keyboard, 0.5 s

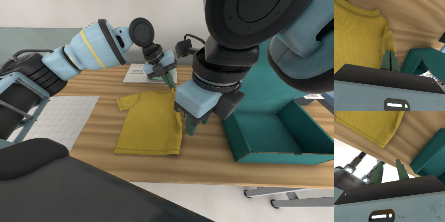R 69 218 144, 0 100 1, 76 -1 65, 36. L 21 294 387, 47 88 -4, 88 -47 -6, 2. Base. Head 20 50. Camera 401, 0 77 64, 100 0 0

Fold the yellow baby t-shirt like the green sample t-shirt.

L> a32 f27 w2 l6 x2
